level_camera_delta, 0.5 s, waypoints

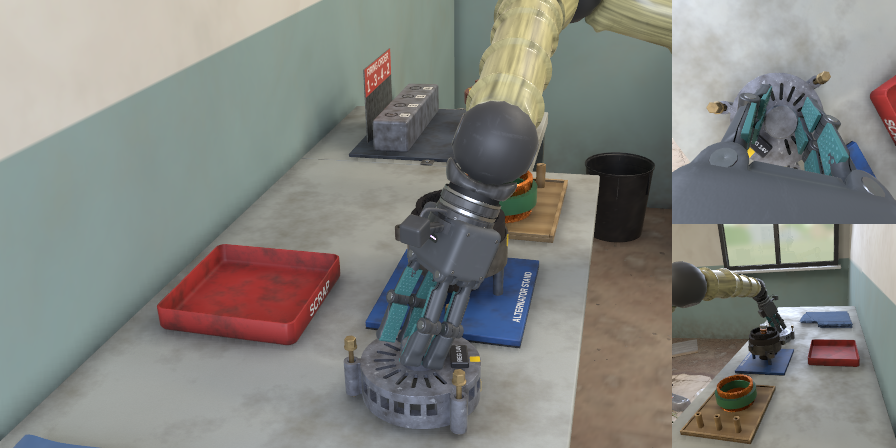R 54 480 738, -40 90 -18, -41 0 91, 42. Camera 1318, -3 41 91, 100 6 0

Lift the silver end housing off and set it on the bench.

R501508500500500500490
